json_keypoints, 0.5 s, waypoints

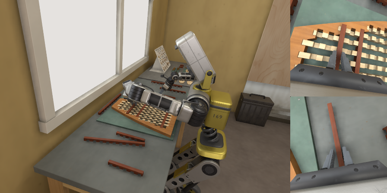R 361 -429 26, 50 -2 -87, -5 -100 0, 25. L 481 -113 43, -6 -50 -86, -100 -1 8, 15. Base. Camera 73 1024 670, 25 -87 -42, -95 -31 8
{"right": {"points": [301.3, -426.4, 129.8, 362.4, -406.4, 26.0, 360.2, -451.6, 25.8]}, "left": {"points": [489.0, -53.5, 146.7, 463.8, -113.6, 44.4, 499.0, -113.4, 41.7]}, "base": [0.0, 0.0, 0.000]}

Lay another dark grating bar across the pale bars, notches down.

{"right": {"points": [301.3, -426.4, 127.8, 362.4, -406.4, 23.9, 360.2, -451.6, 23.8]}, "left": {"points": [479.6, -53.2, 138.8, 469.1, -113.3, 35.0, 489.5, -113.2, 34.9]}, "base": [0.2, 0.0, 0.000]}
